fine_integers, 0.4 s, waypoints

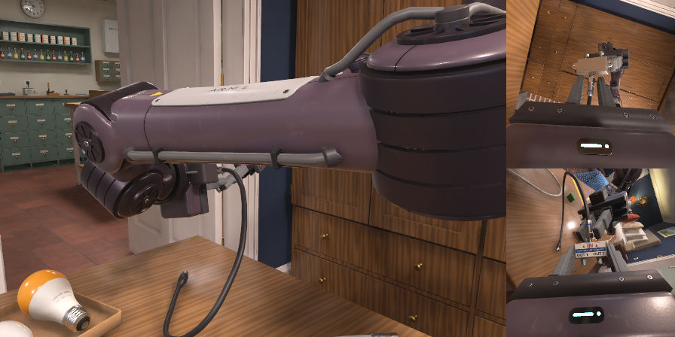R 535 -16 162, 34 90 -29, 49 9 86, 54. L 524 22 165, -30 -94 -14, 14 -19 97, 23. Base. Camera 402 631 294, 11 -97 -20, -99 -11 1
53500,-1621,16170,-9727,-22858,-18426,5387,52431,2188,16495,17223,-1045,-3701,2268,0,0,0

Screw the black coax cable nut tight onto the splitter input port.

53495,-1642,16186,-9718,-22836,-18445,4013,52253,1971,16266,12665,2770,-6188,2268,16,-19,1
